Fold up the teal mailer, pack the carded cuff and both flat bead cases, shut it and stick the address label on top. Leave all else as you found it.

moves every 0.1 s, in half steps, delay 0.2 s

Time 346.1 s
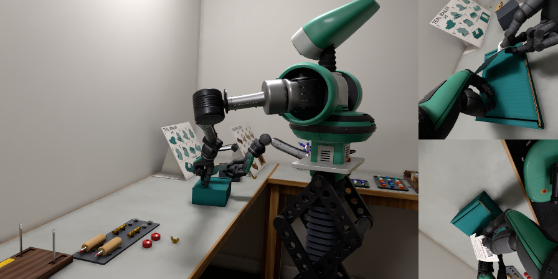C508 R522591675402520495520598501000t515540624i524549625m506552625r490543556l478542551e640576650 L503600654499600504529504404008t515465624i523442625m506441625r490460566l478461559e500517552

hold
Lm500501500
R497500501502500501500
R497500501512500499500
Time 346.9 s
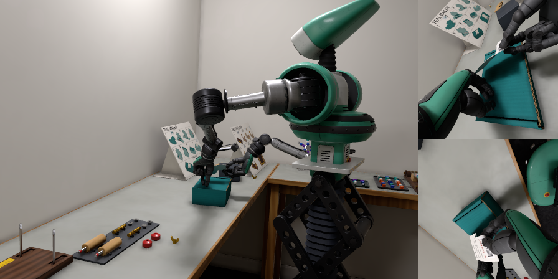C508 R522591675402521497521597511000t515540624i524549625m506552625r490543556l478542551e641576649 L503600654499600504529504404008t515465624i523442625m506442625r490460566l478461559e500517552

R496502500532498497500e505500502
R497502501533500495500 Lm500499500
R497502501532500497500
R496500500532500497500
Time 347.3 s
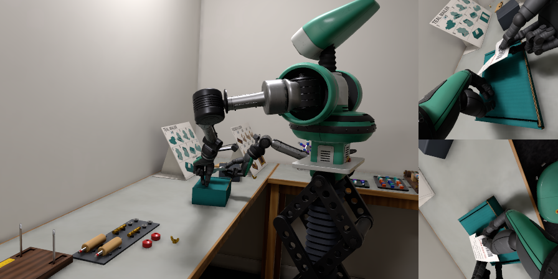C508 R521591675403524501523591534000t515540624i524549625m506552625r490543556l478542551e642576649 L503600654499600504529504404008t515465624i523442625m506442625r490460566l478461559e500517552

R496502500532498497500
R496502500530498496500e503498503
R497502501528500497500
R497500501519500497500 Lt500509503
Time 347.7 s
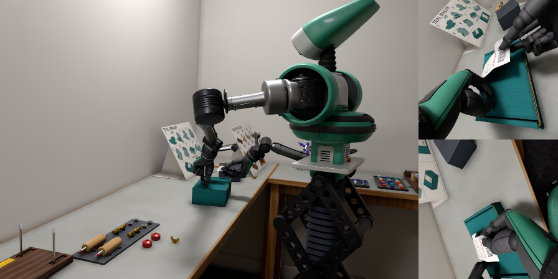C508 R521591675403525506525581554000t515540624i524549625m506552625r490543556l478542551e642575648 L503600654499600504529504404008t515465624i523442625m506441625r490460566l478461559e500517552

hold
hold
Lt500509502
L501524494
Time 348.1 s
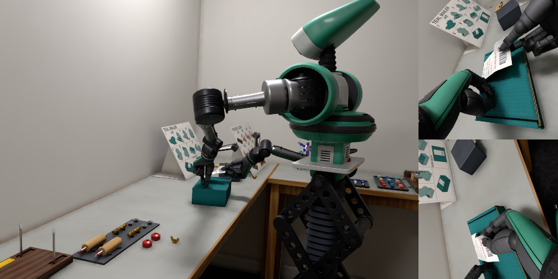C508 R521591675404526509526574562000t515540624i524549625m506552625r490543556l478542551e642575648 L503600654499600504529504404008t515464625i523442625m506441625r490460566l478461559e500516552

hold
R497504501 L500516496t500510501
R497510501 L500500496
R499514502 L500482500
R499514502 L499464506
R502514501 L498462523500498500500t500496499
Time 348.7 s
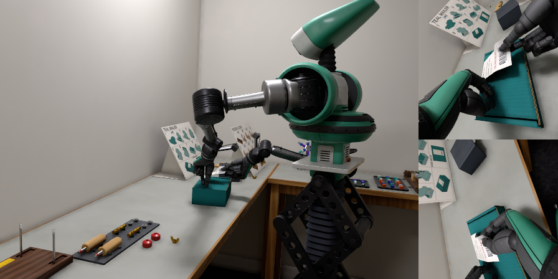C508 R521593676404526509526574562000t515540624i524549625m506552625r490543556l478542551e643575648 L503600654499600503529503404013t515470625i523442625m506441625r490460566l478461559e500516551

R502514501 L498476543500494500500t500493499
R502512501 L497490560500494500500t500493499
L497498566500494500500t500496499e506504564
L496502564499494502500e509504563
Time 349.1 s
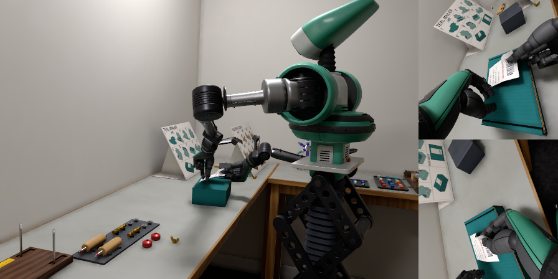C508 R521595676404526509526574562000t515540624i524549625m506552625r490543556l478542551e643575648 L503594659499600503531503405011t515468625i523442625m506441625r490460566l478461559e500514557

L497506556499494502500e512508556
L499512541500494500500e512512542
L498518523
L500524509
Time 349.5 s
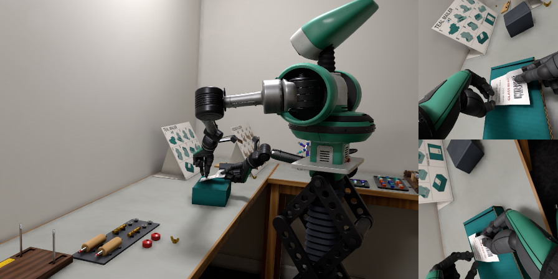C508 R521596676404526509526574562000t515540624i524549625m506552625r490543556l478542551e643575648 L502594672499600502535503406008t515465624i523442625m506441625r490460566l478461559e502515569

L499524502
L500526500
L500524500
Rt501505498i499498499m500498499 L501522498
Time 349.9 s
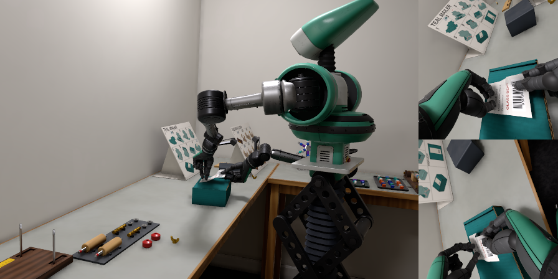C508 R521596676404526509526574562000t515540624i524549625m506552625r490543556l478542551e643575648 L502599674499600503536503407008t515465624i523442625m506441625r490460566l478461559e504519571

Rt500501500i500499500m500499500 Lt500499500
Rt500499500i500501500m500501500 Lt501500500
Rt500498500 Lt501496499i500502499m500502499r500500499l500500499
Rt500498500i500502500m500502500 Lt501493498i500504499m500503499r500500497l501500497
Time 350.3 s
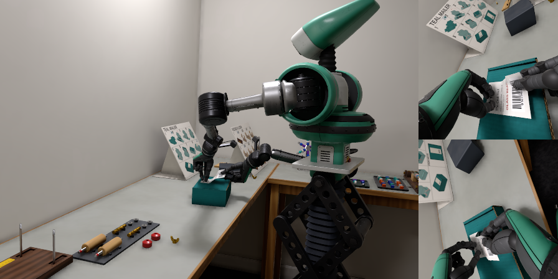C508 R521596676404526509526574562000t515540624i525551626m506552625r490543556l478542551e643575648 L502600674499600503536503407009t514465624i523442625m506441625r490460566l478461559e504519571

Rt500498500i501506501m500503500 Lt501492498m500504499
Rt501492500i501514501m500509500r500499502l500499501 Lt502492498r500500497l501499497
Rt501487500i501516499m500516500r500498506l501498505 Lr500500497
Rt500491500i500514500m500517500r500499505l500499504 Lt501495499r500500497l500500498
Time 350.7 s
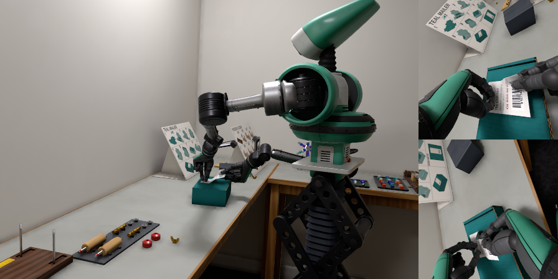C508 R521596675404526509526574562001t514537624i524550626m506555625r490543556l478542551e643575648 L502600674499600503536503407003t514463623i523445624m506445624r490460563l479461557e504519571

Rt500496500i500508500m500515501r500499503l501498504 Lt500500501i500498500m500499500r500500497l500500498
Rm500512501r500498504l501498503 Lt500502501i500497501m500497501r500499498
Rl501499503 Lt500504501
Rm500509502 Li501497501r500499501l500500501
